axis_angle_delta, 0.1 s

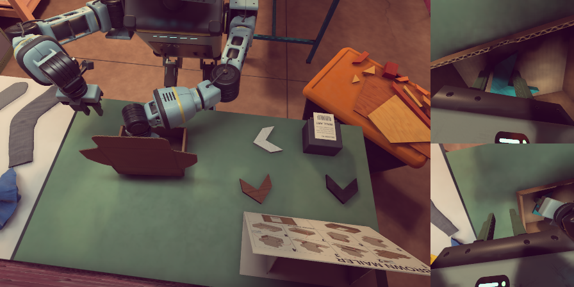R 524 -226 181, -7 -1 -100, -3 100 -1, 32. L 566 -69 15, 0 0 -100, 46 89 0, 48. Base. Camera 981 188 899, -46 -1 -89, -7 100 2

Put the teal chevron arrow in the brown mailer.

right position: 0.0 0.0 0.0
left position: 0.1 0.1 2.6; gripper: 4.8
base: 0.0 0.0 0.0
